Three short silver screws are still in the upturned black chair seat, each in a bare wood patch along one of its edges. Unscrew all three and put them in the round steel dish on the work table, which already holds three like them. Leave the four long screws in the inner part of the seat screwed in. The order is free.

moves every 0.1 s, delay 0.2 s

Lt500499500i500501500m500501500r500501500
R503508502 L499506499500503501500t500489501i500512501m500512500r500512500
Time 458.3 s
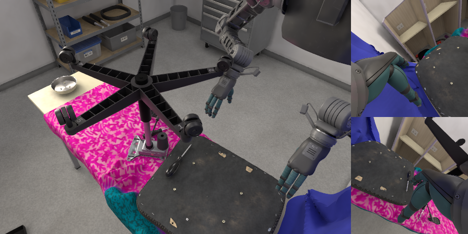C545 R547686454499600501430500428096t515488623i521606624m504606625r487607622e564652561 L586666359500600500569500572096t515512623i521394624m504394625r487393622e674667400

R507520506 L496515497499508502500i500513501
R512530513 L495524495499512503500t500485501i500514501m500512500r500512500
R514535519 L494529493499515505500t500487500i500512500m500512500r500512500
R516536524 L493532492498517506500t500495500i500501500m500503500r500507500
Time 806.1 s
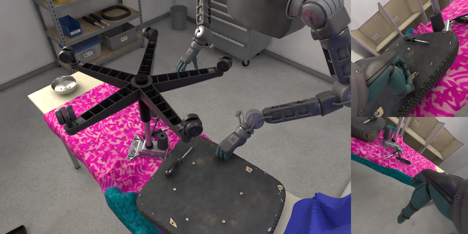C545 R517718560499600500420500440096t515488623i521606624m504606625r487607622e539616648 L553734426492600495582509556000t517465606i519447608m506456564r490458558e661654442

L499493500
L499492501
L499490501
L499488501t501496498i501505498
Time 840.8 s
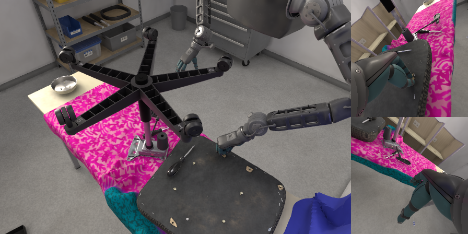C545 R517718560499600500420500440096t515488623i521606624m504606625r487607622e539616648 L553729429500600500600500501000t515464625i516444625m506456570r490460562e654635413

Li499497500r500500501
Lt500498500i499500500m500500503r500500503
Lt500494500i500504500
Lt500494500
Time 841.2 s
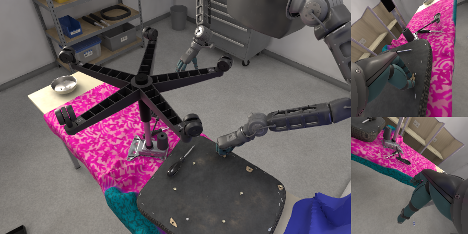C545 R517718560499600500420500440096t515488623i521606624m504606625r487607622e539616648 L553729429500600500600500501004t515468625i516441625m506456571r490460563e654635413

Lt500494500i501505500
Lt500497499i500502499
Lt500493498i501506498m500500498r500500499
Lt500493497m500500497r500500497
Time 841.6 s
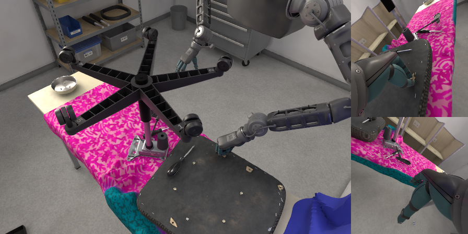C545 R517718560499600500420500440096t515488623i521606624m504606625r487607622e539616648 L553729429500600500600500501000t515464625i516443626m506456574r490460566e654635413

Lt500492497i501507498
Lm500500497r500500497
Lt501494498i501505498m500500497r500500497
Li501505499m500500497
Lr500499498
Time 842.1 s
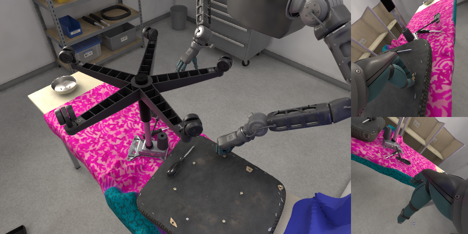C545 R517718560499600500420500440096t515488623i521606624m504606625r487607622e539616648 L553729429500600500600500501000t515463624i516444626m506456571r490460563e654635413

Lt500494499
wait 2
L500500500500499500500
L499500500500493500500
L499500501500486500500
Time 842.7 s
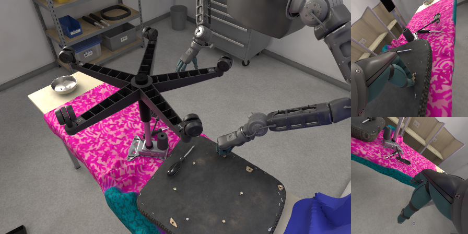C545 R517718560499600500420500440096t515488623i521606624m504606625r487607622e539616648 L553729429500600500600500501000t515464625i516444626m506456568r490459560e654635413

L500501501500482500500
L500501500500481500500
L499500500500481500500
L499500501500482500500
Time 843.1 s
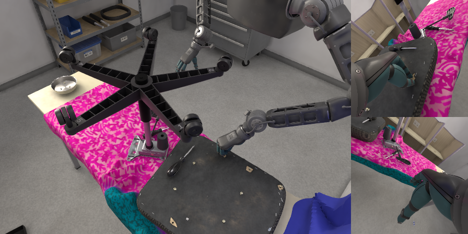C545 R517718560499600500420500440096t515488623i521606624m504606625r487607622e539616648 L553729429500600500598500522000t515464625i516444626m506456568r490459560e657640418

L500501501500489500500
Lt502494498i500504498
hold
L500500499
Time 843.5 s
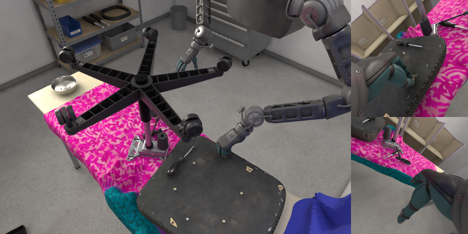C545 R517718561499600500420500440096t515488623i521606624m504606625r487607622e539616648 L553729429500600501591500542000t515463625i517445626m506456568r490459560e659646426

L500500499499499500500
L500500499499492500500
L500500500500485500500
L500500500500482500500
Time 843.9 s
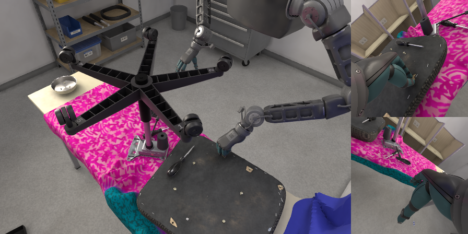C545 R517718560499600500420499440096t515488623i521606624m504606625r487607622e539616648 L553729428500600500590500543000t516463625i516445625m506456568r490459560e659646426

L500500499500482500500
L501500499500481500500
L501500500500482500500
L501500500499489500500
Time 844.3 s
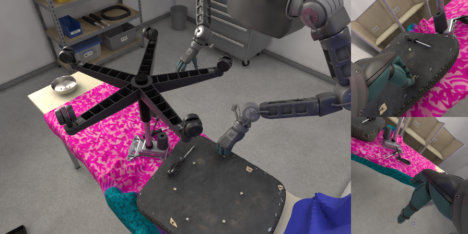C545 R517718560499600500420500440096t515488623i521606624m504606625r487607622e539616648 L553729428500600501576500566000t517462624i516445625m506456568r490459560e659652435

Lt499497499
Lt498498499
hold
L501501500500499500500t498496499i501505499
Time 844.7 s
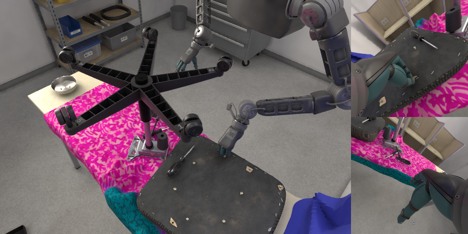C545 R517718561499600500420499440096t515488623i521606624m504606625r487607622e539616648 L553729428500600500566500575000t517461624i516445625m506456568r490459560e658656441

L501501500500493500500m500500499
L501500499500486499500r500500499e493509513
L501500499500482499500m500500498
L501501499500482500500t499496499
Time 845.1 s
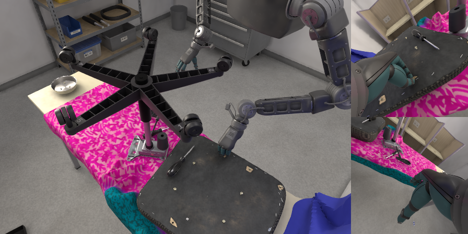C545 R517718560499600500420499440096t515488623i521606624m504606625r487607622e539616648 L553729428500600500560500580000t516461624i517445625m506456568r490459560e657657443

L501501500500482500500
L501500500500483500500
L501500500500489499500
L502501500500496499500
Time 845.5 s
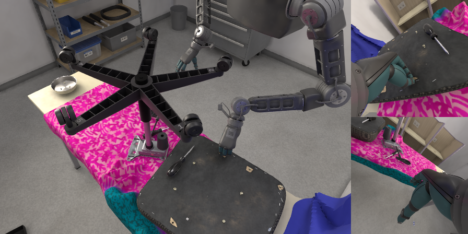C545 R517718560499600500420499440096t515488623i521606624m504606625r487607622e539616648 L553729428499600500536500593000t516461624i517446625m506456566r490459559e653662451

Li500504498
hold
L502501500500499500500r500499499
L502500500500492500500
L503500500500486500500
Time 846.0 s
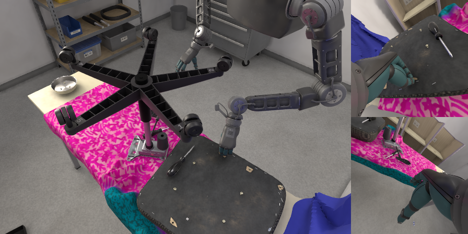C545 R517718560499600500420499440096t515488623i521606624m504606625r487607622e539616648 L553729428500600500530500596000t516460624i517446625m506456566r490459559e650664454

L502501500500483499500
L503501500500482499500e484508514
L503500500500481499500
L503500500500482500500
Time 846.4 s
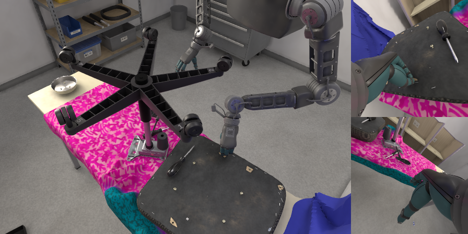C545 R517718560499600500420499440096t515488623i521606624m504606625r487607622e539616648 L553729428500600500512500599000t516460624i516446625m506456566r490458558e646667460

L503501501500489500500
hold
hold
hold
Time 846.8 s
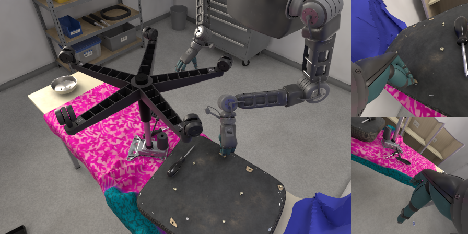C545 R517718560499600500420499440096t515488623i521606624m504606625r487607622e539616648 L553728427499600500489500599000t516460624i517446625m506456566r490458558e641669465

L504502502i500502499
Lt500499500i500501500
L505502502t500501500i500499500
L504502502501500499500t500503500i500497500
Lt499505500i499496500
Lt498511499i499490499m500501503r500501503
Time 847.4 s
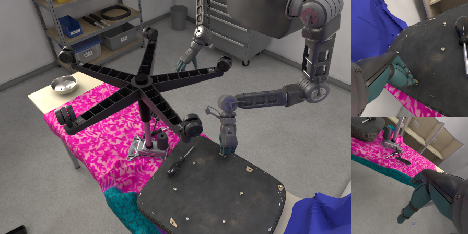C545 R517718560499600500420499440096t515488623i521606624m504606625r487607622e539616648 L554728427499600499488501599000t517462625i516444625m506456566r490458558e641669465

L500500501t498511500i498489500m500502504r500501505
Lt499509500i499490500m500501504r500501505
Lt500502500i500498500m500501503r500501505
Li500502500m500500502
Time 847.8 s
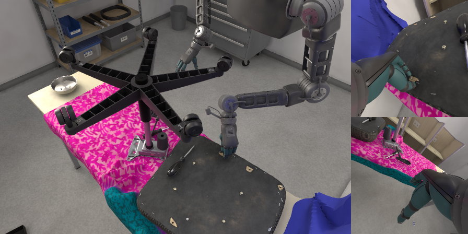C545 R517718560499600500420499440096t515488623i521606624m504606625r487607622e539616648 L554729428500600500488500599012t515473624i515433625m506457570r490459562e641669465

Lm500500502
hold
Lm500499502
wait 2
L499500499500514500500t500498500i500501500
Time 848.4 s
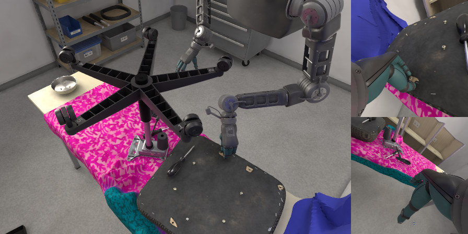C545 R517718560499600500420500440096t515488623i521606624m504606625r487607622e539616648 L554729428500600500488500599013t515473624i515433625m506457573r490460566e641669465

L499500498500527500500t500495499i501505499m500499498r500500498
L502500498499533500500t500499500i500501500m500500501r499500500e528485467
L501499499500533500500t500496499i500504499m500500499r500500498
L500500500500533500500t500501500i500499500m500500502r500500501
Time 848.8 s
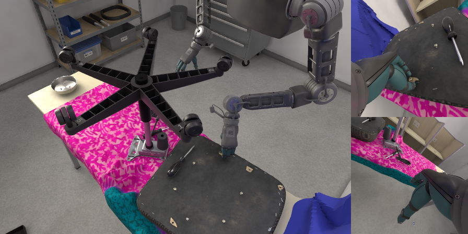C545 R517718560499600500420500440096t515488623i521606624m504606625r487607622e539616648 L554729427500600500514500599009t515470624i516436625m506456572r490460565e646667461

L500500500500533500500t500496499i500503499m500500499r500500499
L500500501500533500500m500500497r500499498e516476460
L500500500501533500500r500500497
L499500499501532500500m500500497r500500497
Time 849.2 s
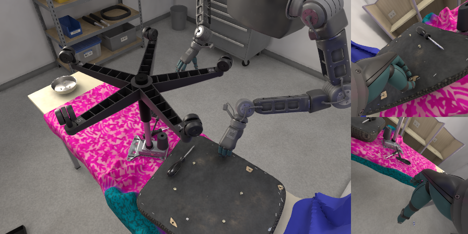C545 R517718560499600500420500440096t515488623i521606624m504606625r487607622e539616648 L554729428500600499554500584008t515469623i516436624m506457573r490460565e656659446

L499499500501532500500t499504501i499495501m500500504r500501503
L499500500500533500500t500500501i500499501m500500503r500500503
L500500499500533500500t500498500i500501500m500499500r500499500
L500500499501533500500m500500497r500500497
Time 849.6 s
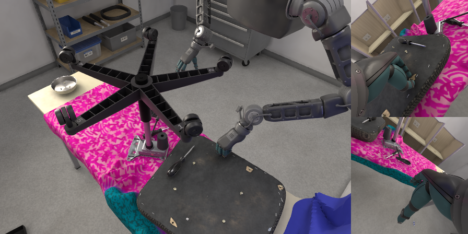C545 R517718560499600500420499440096t515488623i521606624m504606625r487607622e539616649 L553729428501600500590500543006t515468623i515436624m507457572r490460563e659648429

L500499499501532500500t500504501i500499501m500500502r500500502
L499499499501531500500m500500502
L499500499501529500500
L499500498500514500500m499500501r500500501e485485484
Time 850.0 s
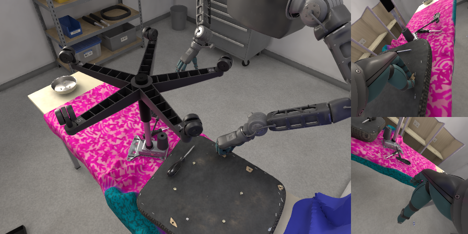C545 R517718560499600500420499440096t515488623i521606624m504606625r487607622e539616648 L553729429500600499600500495006t515468624i516437625m507457572r490460564e655636414

L500500499500497500500
L501501503501492500500
hold
hold
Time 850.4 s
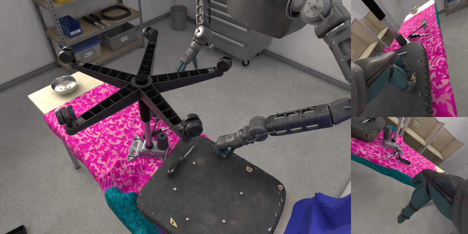C545 R517718560499600500420500440096t515488623i521606624m504606625r487607622e539616648 L553729429500600500598500482010t515471625i516435626m506457574r490460566e650630407

hold
Lt500495500i500504500
L500500500t500494500i500506500
Lt500494500i500506500
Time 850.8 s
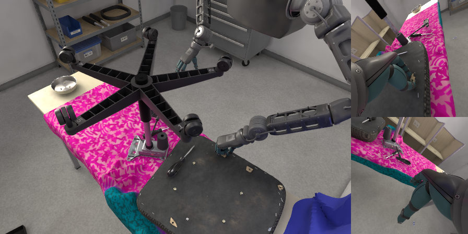C545 R517718560499600500420500440096t515488623i521606624m504606625r487607622e539616648 L553729429500600500599500484010t515471625i516436626m506457574r490460566e651631408

Lt500494500i501507500
Lt500495500i501506500
Lt500499500i501507500
Lt500496499i500504499
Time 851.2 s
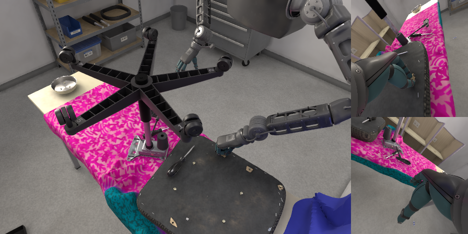C545 R517718560499600500420500440096t515488623i521606624m504606625r487607622e539616648 L553729429500600500599500484000t515465625i516443626m506457574r490460566e651631408

Lt500492497i501508497m500500498r500500498
Lt501490497m501500497r500500497
Lt501489497i502509497
Lm500500497r500500497
Li501509497m500500497r500500497
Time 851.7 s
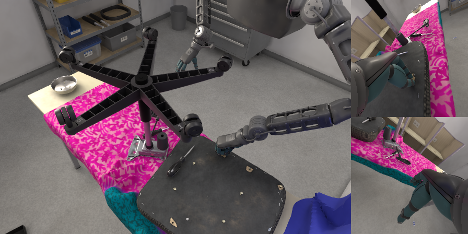C545 R517718560499600500420500440096t515488623i521606624m504606625r487607622e539616648 L553729429500600500599500484000t515464625i516445626m506457572r490460565e651631408

Lm500500497
Lm500500497r500500497
hold
L500500499500499500500m500500497r500499498
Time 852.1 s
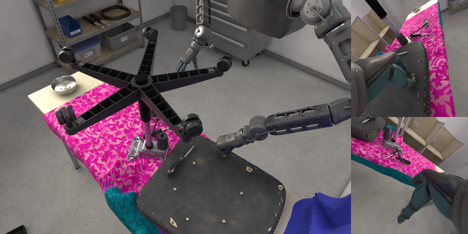C545 R517718560499600500420500440096t515488623i521606624m504606625r487607622e539616648 L553729429500600500599500484000t515464625i516445626m506457568r490460561e651631408

L500500500500494500500
L500500500500487500500
L500500500500483500500m500499499r500499499
L500500500499483500500
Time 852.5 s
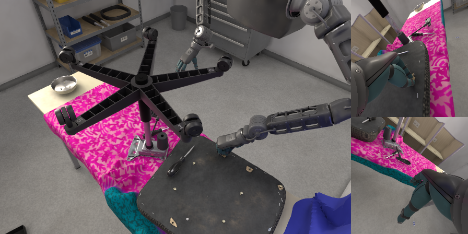C545 R517718560499600500420500440096t515488623i521606624m504606625r487607622e539616648 L553729429500600500599500490000t515464625i516445626m506457565r490459559e651632409

L500500500499483500500t500492498i501508498
L500500499500482500500t500493498i501506498m500500501
L500501499500482500500m500500502r500500501
L500501500500483500500t501493498r500500502
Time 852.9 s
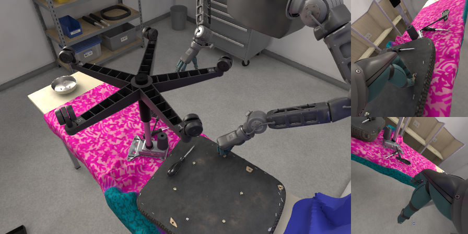C545 R517718560499600500420500440096t515488623i521606624m504606625r487607622e539616648 L553729429500600500599500516000t515464625i516445626m506456565r490458558e656638416

L501500500500483500500m500500502r500501502
L501500500499483500500
L501501500499483500500
L500501500500483500500
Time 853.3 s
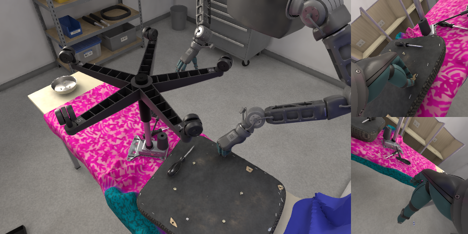C545 R517718560499600500420500440096t515488623i521606624m504606625r487607622e539616648 L553729428500600500591500541000t514464625i516444626m506456567r490458560e659644424

L501500500500488500500
Lt503493498i501507498
hold
Lt502492498i501508498
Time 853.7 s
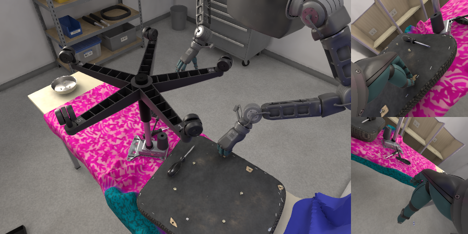C545 R517718561499600500420500440096t515488623i521606624m504606625r487607622e539616648 L554729428500600500581500559000t514463625i516444626m506456567r490459560e659650432

L500501500500500500500t501491497i501510497m500500499r500499499
L500501500500494500500m500500498
L501500500500487500500r500499498
L501500500500484500500m500500498
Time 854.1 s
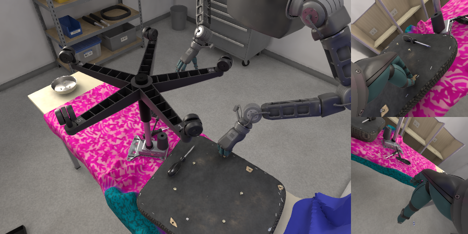C545 R517718560499600500420499440096t515488623i521606624m504606625r487607622e539616648 L553729428500600500580500560000t515463625i516444626m506456567r490458559e659650432

L501501500500483499500
L500501500500483499500e493513518
L500501500500483500500
L501500500500483500500
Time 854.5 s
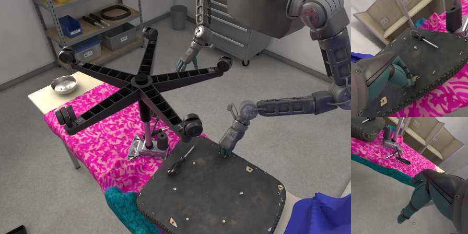C545 R517718560499600500420499440096t515488623i521606624m504606625r487607622e539616648 L554729428500600500564500577000t514463625i516444626m506456565r490458558e658656440

L501500500500482500500
L501501500500482500500
L501501500499483500500
L501500500499483499500
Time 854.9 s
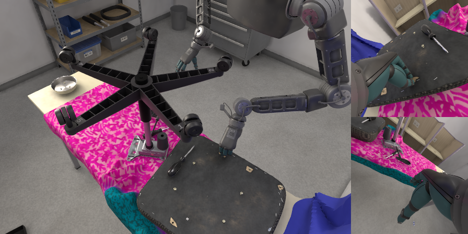C545 R517718560499600500420499440096t515488623i521606624m504606625r487607622e539616648 L554728428500600500544500590000t514463625i516445626m506456565r490458558e654661448

L501500500500483499500e486509514
L502500500500488499500
hold
hold
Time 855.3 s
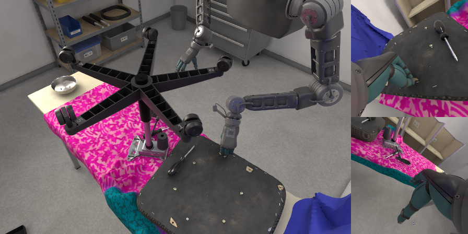C545 R517718560499600500420499440096t515488623i521606624m504606625r487607622e539616648 L553728428500600500518500598000t516462624i516445626m506456565r490458558e649665456

L503501499500493500500
L502501499500486500500
L502501500500483500500
L503501500500483499500
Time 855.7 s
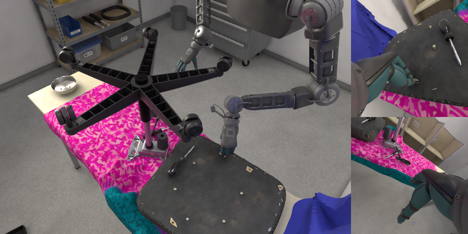C545 R517718560499600500420499440096t515488623i521606624m504606625r487607622e539616648 L553728427499600500508500600000t517462624i516445626m506456565r490458558e647666458

L503500500500483499500
L503501500500482499500t498495499
L503501500500482500500e484504503
L503501500500483499500e486503495
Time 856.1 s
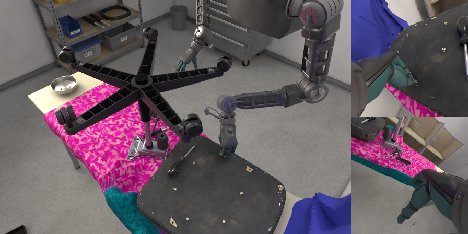C545 R517718560499600500420499440096t515488623i521606624m504606625r487607622e539616648 L553728427500600500483500599000t517460624i516447626m506456565r490458558e640669465

L503501500500483499500t498495498
L503501501501482499500
L502502502501482500500
L502502501500484500500
